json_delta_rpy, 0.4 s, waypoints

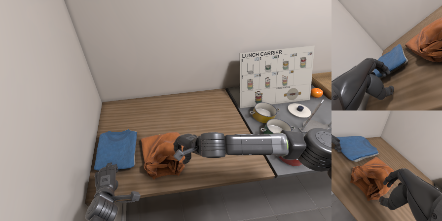R 605 115 107, 3 14 -99, 100 6 4, 35, tips 15 21 125, 24 72 125, 6 72 126, -10 40 66, -22 39 60. L 661 389 30, 42 -5 -91, -90 12 -42, 35, tips 15 -22 124, 24 -72 126, 7 -72 125, -10 -40 66, -22 -39 60. Base. Camera 226 296 764, 68 -23 -69, -35 -93 -4

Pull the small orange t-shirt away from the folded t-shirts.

{"right": {"position": {"x": 0.3, "y": 0.0, "z": -0.2}, "thumb": {"thumb_x": 0.2, "thumb_y": 0.1, "thumb_z": 0.0}, "index": {"index_x": -0.1, "index_y": 0.7, "index_z": 0.7}, "middle": {"middle_x": 0.3, "middle_y": 0.1, "middle_z": -0.3}, "ring": {"ring_x": -0.1, "ring_y": 0.5, "ring_z": -0.1}, "little": {"little_x": 0.2, "little_y": 0.0, "little_z": 0.0}}, "left": {"position": {"x": 4.6, "y": -0.9, "z": -2.0}, "thumb": {"thumb_x": -0.1, "thumb_y": 0.0, "thumb_z": 0.0}, "index": {"index_x": 0.0, "index_y": 0.2, "index_z": 0.0}, "middle": {"middle_x": -0.8, "middle_y": -0.6, "middle_z": 0.3}, "ring": {"ring_x": -0.2, "ring_y": -0.2, "ring_z": -0.5}, "little": {"little_x": 0.3, "little_y": 0.0, "little_z": 0.1}}}
